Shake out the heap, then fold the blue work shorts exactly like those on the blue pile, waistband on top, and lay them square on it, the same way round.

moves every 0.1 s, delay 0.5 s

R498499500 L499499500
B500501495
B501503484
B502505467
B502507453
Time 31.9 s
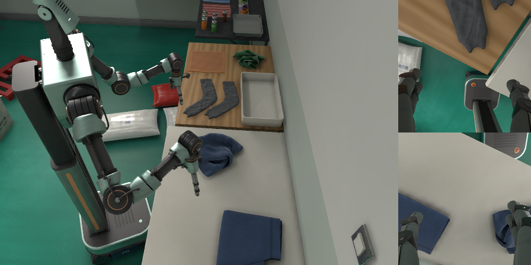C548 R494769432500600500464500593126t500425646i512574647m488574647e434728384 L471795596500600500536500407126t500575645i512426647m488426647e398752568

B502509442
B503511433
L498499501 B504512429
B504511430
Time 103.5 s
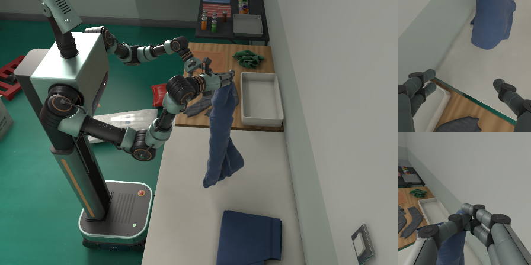C548 R529665473571525566570468436000t500501643i512503647m488497644e450721437 L508744559555564446416542465089t500554645i512448647m488447647e407738615

hold
hold
hold
L497498500
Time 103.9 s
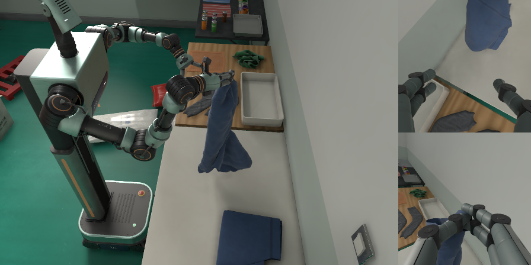C548 R529665474571525566570468436000t500501643i512503647m488497644e450721437 L500743564557561445418543463089t500554645i512448647m488447647e397715633

hold
hold
hold
hold
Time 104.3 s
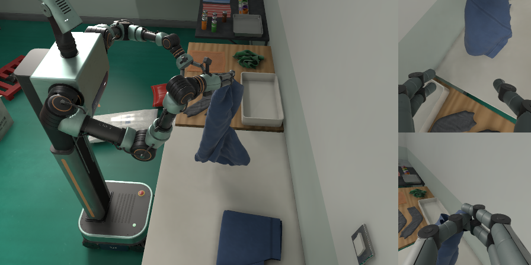C548 R529666473571525566570468436000t500501643i512503647m488497644e450721437 L500743564557561445418543463089t500554645i512448647m488447647e397714634

hold
hold
hold
hold
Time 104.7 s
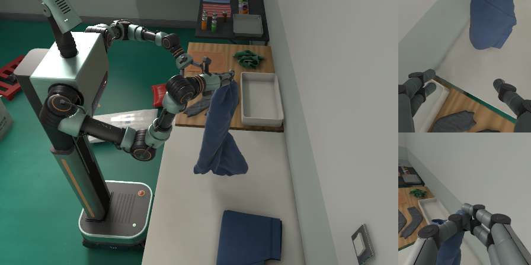C548 R529665473571525566570468436000t500501643i512503647m488497644e450721437 L500743564557561445418543463089t500554645i512448647m488447647e397714634

hold
hold
hold
hold
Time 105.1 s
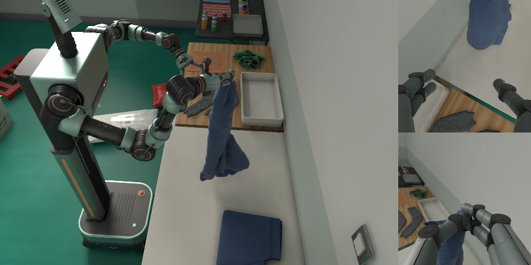C548 R529665473571525566570468436000t500501643i512503647m488497644e450721437 L500743564557561445418543463089t500554645i512448647m488447647e397714634

hold
hold
hold
hold
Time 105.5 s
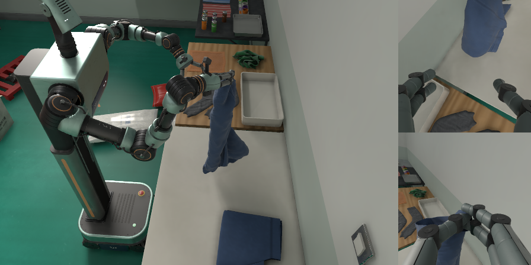C548 R529665473571525566570468436000t500501643i512503647m488497644e450721437 L500743564557561445418543463089t500554645i512448647m488447647e397714634

hold
hold
hold
hold
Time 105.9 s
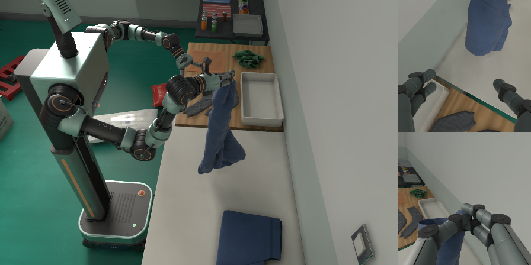C548 R529665473571525566570468436000t500501643i512503647m488497644e450721437 L500743564557561445418543463089t500554645i512448647m488447647e397714634

hold
hold
hold
hold
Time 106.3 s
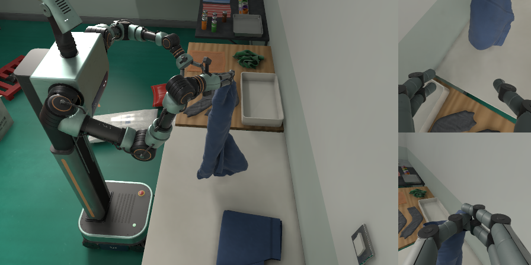C548 R529665473571525566570468436000t500501643i512503647m488497644e450721437 L500743564557561445418543463089t500554645i512448647m488447647e397714634

hold
hold
hold
hold
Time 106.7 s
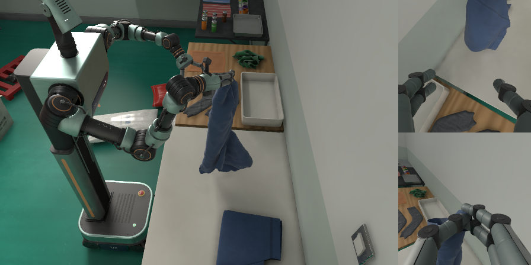C548 R529665473571525566570468436000t500501643i512503647m488497644e450721437 L500743564557561445418543463089t500554645i512448647m488447647e397714634

hold
hold
hold
hold
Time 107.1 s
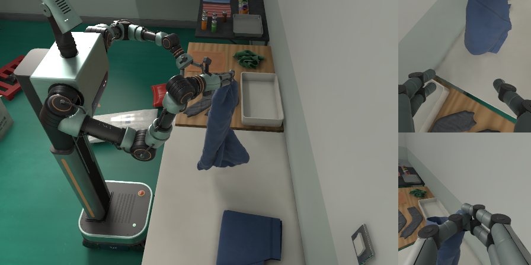C548 R529665473571525566570468436000t500501643i512503647m488497644e450721437 L500743564557561445418543463089t500554645i512448647m488447647e397714634

hold
hold
hold
hold
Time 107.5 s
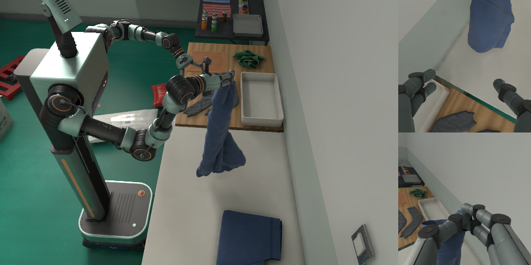C548 R529665473571525566570468436000t500501643i512503647m488497644e450721437 L500743564557561445418543463089t500554645i512448647m488447647e397714634

hold
hold
hold
hold
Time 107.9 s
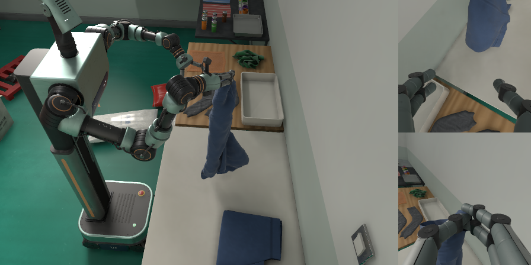C548 R529665473571525566570468436000t500501643i512503647m488497644e450721437 L500743564557561445418543463089t500554645i512448647m488447647e397714634

hold
hold
hold
hold
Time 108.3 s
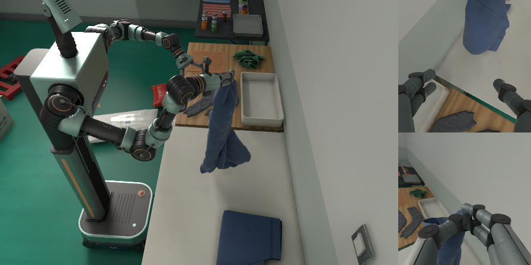C548 R529665473571525566570468436000t500501643i512503647m488497644e450721437 L500743564557561445418543463089t500554645i512448647m488447647e397714634

hold
hold
hold
hold
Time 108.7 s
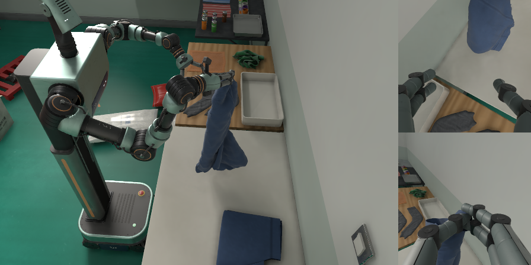C548 R529665473571525566570468436000t500501643i512503647m488497644e450721437 L500743564557561445418543463089t500554645i512448647m488447647e397714634

hold
hold
hold
hold
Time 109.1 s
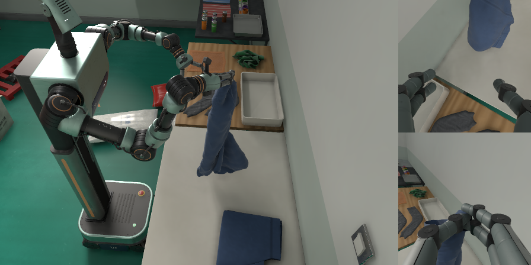C548 R529665473571525566570468436000t500501643i512503647m488497644e450721437 L500743564557561445418543463089t500554645i512448647m488447647e397714634

hold
hold
hold
hold
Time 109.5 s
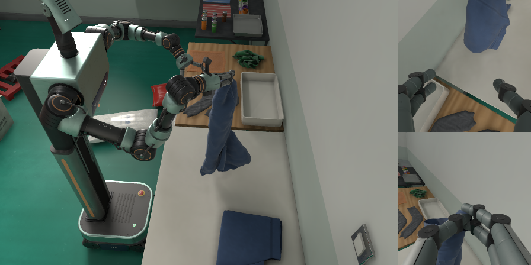C548 R529665473571525566570468436000t500501643i512503647m488497644e450721437 L500743564557561445418543463089t500554645i512448647m488447647e397714634

hold
hold
hold
hold
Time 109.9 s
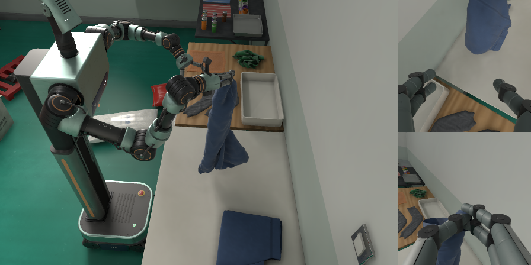C548 R529665473571525566570468436000t500501643i512503647m488497644e450721437 L500743564557561445418543463089t500554645i512448647m488447647e397714634

hold
hold
hold
hold
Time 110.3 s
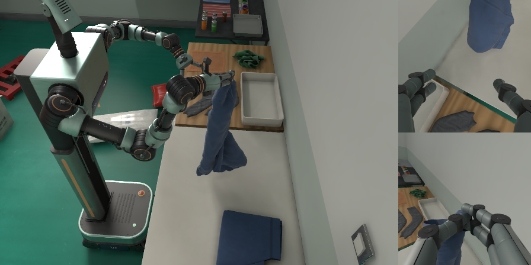C548 R529665473571525566570468436000t500501643i512503647m488497644e450721437 L500743564557561445418543463089t500554645i512448647m488447647e397714634

hold
hold
hold
hold
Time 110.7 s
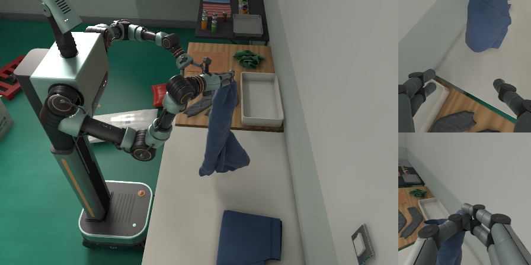C548 R529665473571525566570468436000t500501643i512503647m488497644e450721437 L500743564557561445418543463089t500554645i512448647m488447647e397714634

hold
hold
hold
hold
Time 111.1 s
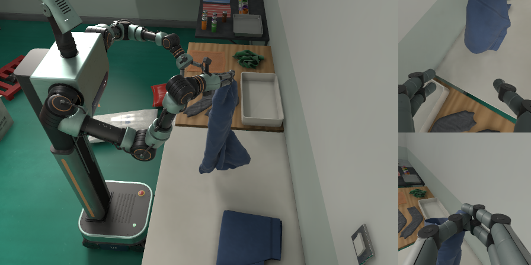C548 R529665473571525566570468436000t500501643i512503647m488497644e450721437 L500743564557561445418543463089t500554645i512448647m488447647e397714634

hold
hold
hold
hold
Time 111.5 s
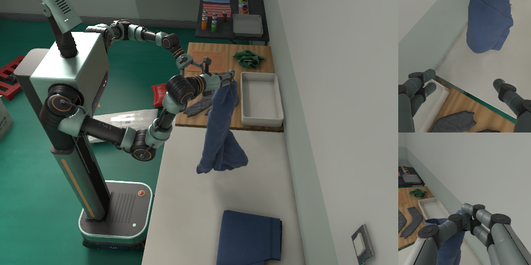C548 R529665473571525566570468436000t500501643i512503647m488497644e450721437 L500743564557561445418543463089t500554645i512448647m488447647e397714634

hold
hold
hold
hold
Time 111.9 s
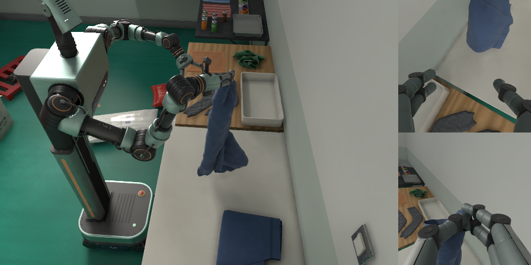C548 R529665473571525566570468436000t500501643i512503647m488497644e450721437 L500743564557561445418543463089t500554645i512448647m488447647e397714634

hold
hold
hold
hold
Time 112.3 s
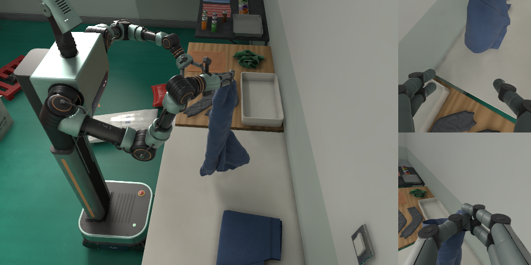C548 R529665473571525566570468436000t500501643i512503647m488497644e450721437 L500743564557561445418543463089t500554645i512448647m488447647e397714634

hold
hold
hold
hold
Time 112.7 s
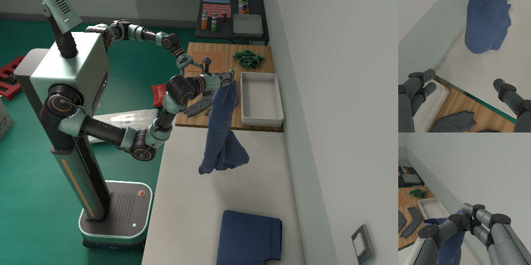C548 R529665473571525566570468436000t500501643i512503647m488497644e450721437 L500743564557561445418543463089t500554645i512448647m488447647e397714634

hold
hold
hold
hold
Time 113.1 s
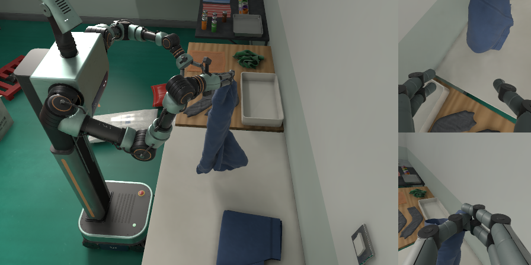C548 R529665473571525566570468436000t500501643i512503647m488497644e450721437 L500743564557561445418543463089t500554645i512448647m488447647e397714634

hold
hold
hold
hold
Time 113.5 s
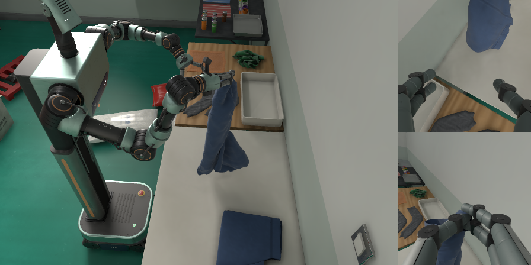C548 R529665473571525566570468436000t500501643i512503647m488497644e450721437 L500743564557561445418543463089t500554645i512448647m488447647e397714634

hold
hold
hold
hold
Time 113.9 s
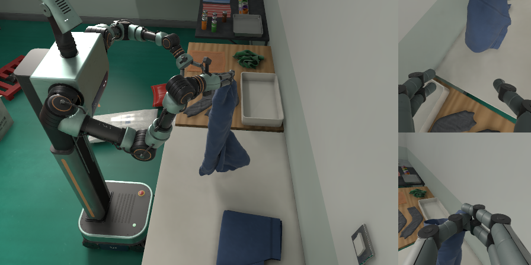C548 R529665473571525566570468436000t500501643i512503647m488497644e450721437 L500743564557561445418543463089t500554645i512448647m488447647e397714634

hold
hold
hold
hold
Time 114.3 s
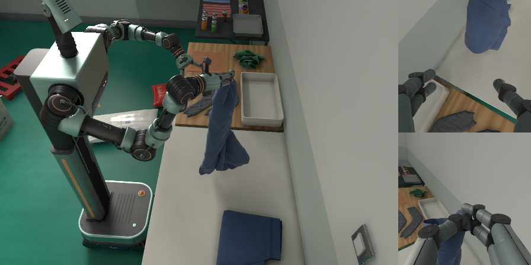C548 R529665473571525566570468436000t500501643i512503647m488497644e450721437 L500743564557561445418543463089t500554645i512448647m488447647e397714634

hold
hold
hold
hold
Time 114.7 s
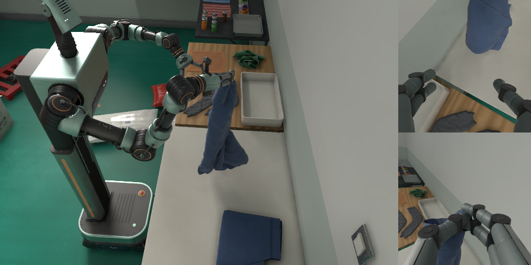C548 R529665473571525566570468436000t500501643i512503647m488497644e450721437 L500743564557561445418543463089t500554645i512448647m488447647e397714634

hold
hold
hold
hold
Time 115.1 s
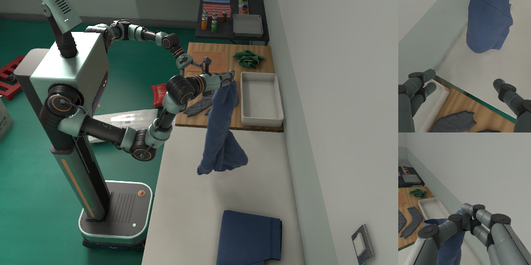C548 R529665473571525566570468436000t500501643i512503647m488497644e450721437 L500743564557561445418543463089t500554645i512448647m488447647e397714634

hold
hold
hold
hold
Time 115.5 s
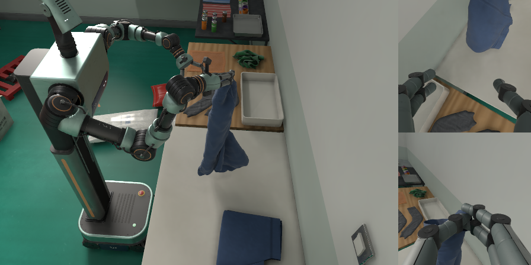C548 R529665473571525566570468436000t500501643i512503647m488497644e450721437 L500743564557561445418543463089t500554645i512448647m488447647e397714634

hold
hold
hold
hold
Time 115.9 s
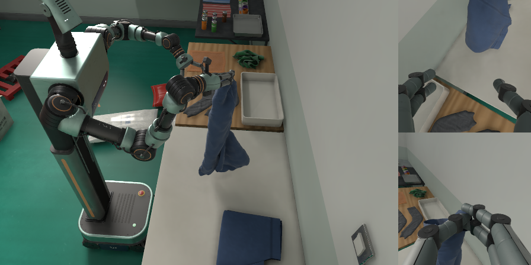C548 R529665473571525566570468436000t500501643i512503647m488497644e450721437 L500743564557561445418543463089t500554645i512448647m488447647e397714634

hold
hold
hold
hold
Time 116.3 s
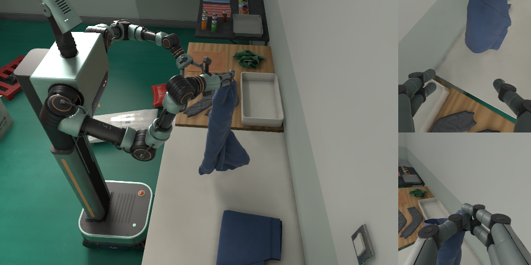C548 R529665473571525566570468436000t500501643i512503647m488497644e450721437 L500743564557561445418543463089t500554645i512448647m488447647e397714634

hold
hold
hold
hold
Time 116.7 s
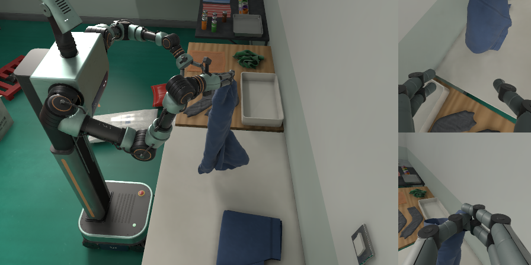C548 R529665473571525566570468436000t500501643i512503647m488497644e450721437 L500743564557561445418543463089t500554645i512448647m488447647e397714634

hold
hold
hold
hold
hold
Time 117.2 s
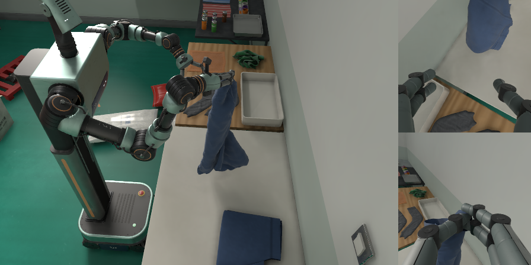C548 R529665473571525566570468436000t500501643i512503647m488497644e450721437 L500743564557561445418543463089t500554645i512448647m488447647e397714634

hold
hold
hold
hold
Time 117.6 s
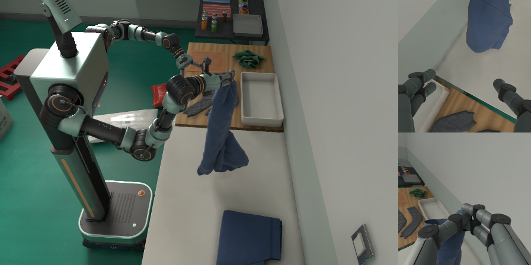C548 R529665473571525566570468436000t500501643i512503647m488497644e450721437 L500743564557561445418543463089t500554645i512448647m488447647e397714634

hold
hold
hold
hold
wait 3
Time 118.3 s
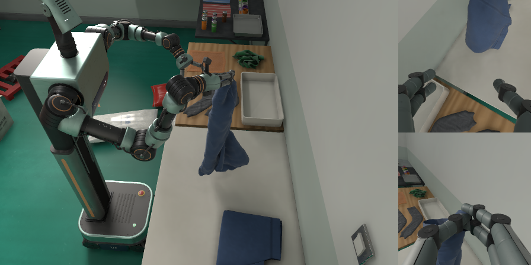C548 R529665473571525566570468436000t500501643i512503647m488497644e450721437 L500743564557561445418543463089t500554645i512448647m488447647e397714634

R501499501
R512501509
R525502518
R531503523
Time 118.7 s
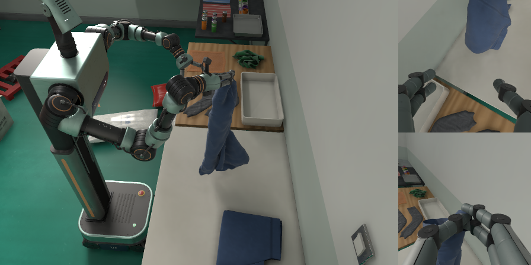C548 R529665473571525566570468436000t500501643i512503647m488497644e450721437 L500743564557561445418543463089t500554645i512448647m488447647e397714634

R532505523
R530506521500501500500
R527507518
R523507515500500500500
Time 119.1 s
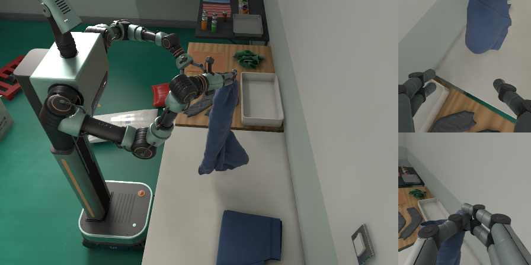C548 R533666476571525566570468436000t500501643i512503647m488497644e451720439 L500743563557561445418543463089t500554645i512448647m488447647e397714634

R519508512
R514508509
R510511506500501501500
R504511502499500501500
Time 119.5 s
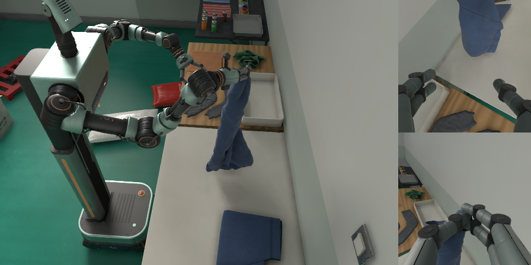C548 R547669486571526566570468436000t500501643i512503647m488497644e453715448 L500743564557561445418543463089t500554645i512448647m488447647e397714634

R498512498498500502500
R494515493497500503500
R491518489497499503500
R489521485497499503500
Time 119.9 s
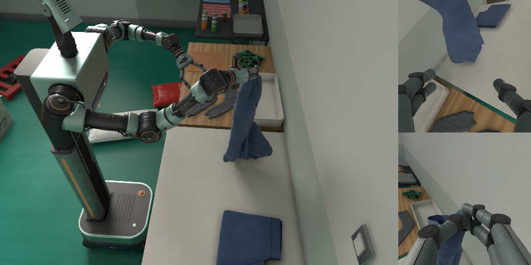C548 R555674492571526566571468437000t500501643i512503647m488497644e454711451 L500743564557561445418543463089t500554645i512448647m488447647e397714634

R486524482496499503500
R483527478496499503500
R481529475496499503500
R479530473496499504500
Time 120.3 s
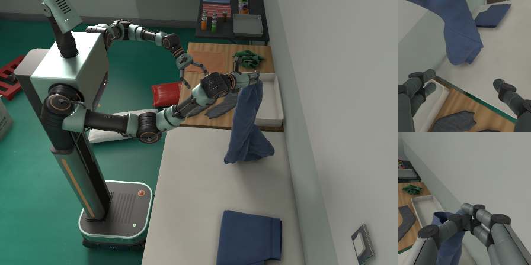C548 R555680491570531565572469438000t500501643i512503647m488497644e453712452 L500743564557561445418543463089t500554645i512448647m488447647e397714634

R477533470496499504500
R476535468496499504500
R475536467496499504500
R474536467495499504500
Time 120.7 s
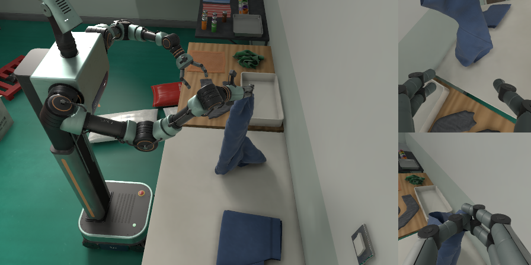C548 R550692483567538564574468441000t500501643i512503647m488497644e450720448 L500743564557561445418543463089t500554645i512448647m488447647e397714634

R474537467495499504500
R475536469496499504500
R476536469496498504500
R477534472496498504500i500475485
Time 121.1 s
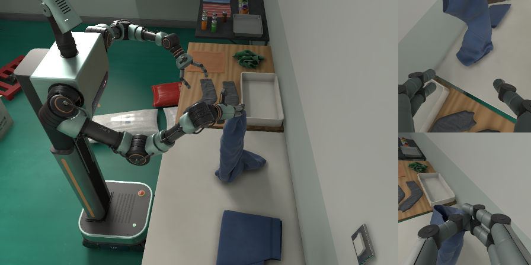C548 R540707471564545562576469444000t500501643i512503647m488497644e444731439 L500743564557561445418543463089t500554645i512448647m488447647e397714634

R478534473496498504500
R478534474496498505500
R478533475496498505500
R478533476496498505500
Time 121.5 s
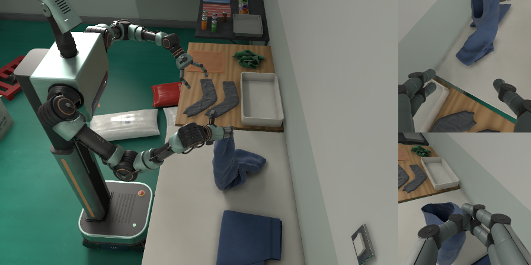C548 R530723457561553559579469447000t500501643i512503647m488497644e433741427 L500743564557561445418543463089t500554645i512448647m488447647e397714634

R478533476496498505500
R478534475496498505500
R478534475496498504500
R478534475496498504500
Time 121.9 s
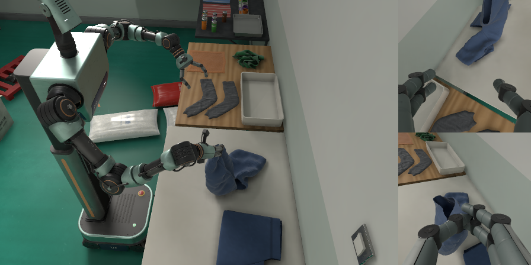C548 R521739445555560558582471451000t500501643i512503647m488497644e422746415 L500743564557561445418543463089t500554645i512448647m488447647e397714634

R478533476496498504500
R478532477497498504500 L498499500
R479531477497498505500
R480530477496498505500
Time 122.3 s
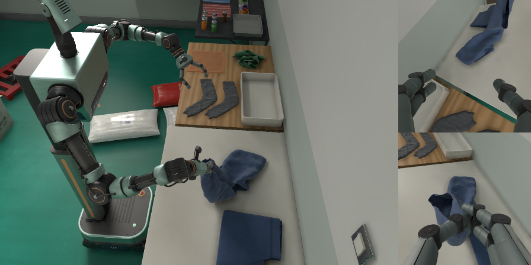C548 R512754435549567555585474455000t500502643i512503647m488497644e412747406 L500743564557561445418543463089t500554645i512448647m488447647e397714634

R480529478496498504500
R480529478497498504500
R480529478497498504500
R481527479497498503500
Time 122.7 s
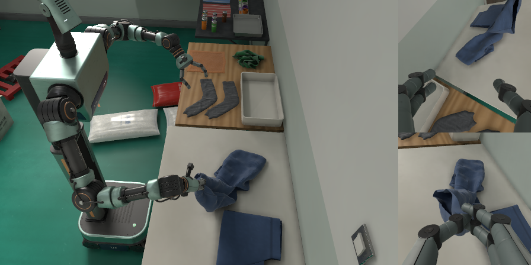C548 R503769424544573553588477459000t500502643i512503647m488497644e401747398 L500743563557561445418543463089t500554645i512448647m488447647e397714634

R481526479496499504500
R482525479497499504500
R482525479497499504500
R483524480497499504500
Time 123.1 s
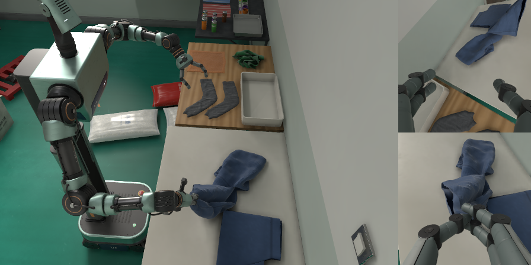C548 R494782415537578551591481463000t500502643i512504647m488497644e394745393 L500743563557561445418543463089t500554645i512448647m488447647e397714634

R483524480497500505500
R484522481498500504500
R484521481498499504500
R485520482497499504500
